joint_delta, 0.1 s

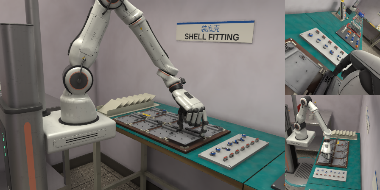R joints 17 17 128 -78 41 107, 496 -249 36, -1 -1 -100, 20 -98 0, 60, tips 22 11 177, 22 121 178, 9 64 89, -14 60 80, -31 60 72. Torso joints 484. Base. Camera -341 -998 456, 58 78 -23, 81 -59 2

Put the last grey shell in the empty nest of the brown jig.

R496515497488501517485t502521499i501479499m500500500r500500500l501500500 B500500500
